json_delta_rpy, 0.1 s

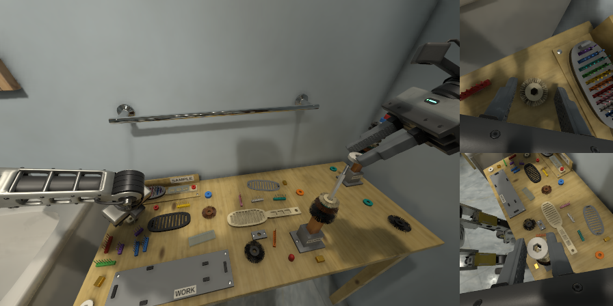R 406 -163 1081, -6 67 -74, 100 9 0, 28. L 352 399 795, 13 48 -87, 97 -26 0, 51. Base. Camera 126 19 1247, 80 17 -58, 21 -98 0

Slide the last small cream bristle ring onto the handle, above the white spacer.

{"right": {"position": {"x": -0.5, "y": 1.4, "z": -5.7}, "grip": 0.21}, "left": {"position": {"x": -0.2, "y": 0.3, "z": -5.4}}}
